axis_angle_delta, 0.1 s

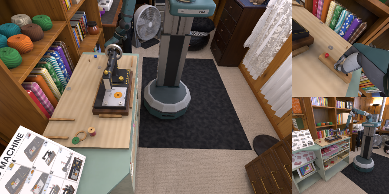R 331 -515 929, 22 1 -97, 16 -99 2, 0, tips 16 37 124, 16 57 125, 6 44 74. Base. Camera 1306 -270 1606, -66 1 -75, -1 100 2

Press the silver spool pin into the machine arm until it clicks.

position: 0.0 0.0 0.0; rotation: -0.52 0.62 -0.59 0.1; thumb: 0.0 0.8 -0.3; index: 0.1 -0.8 -0.3; middle: 0.0 0.0 -0.2
base: 0.0 0.0 0.0
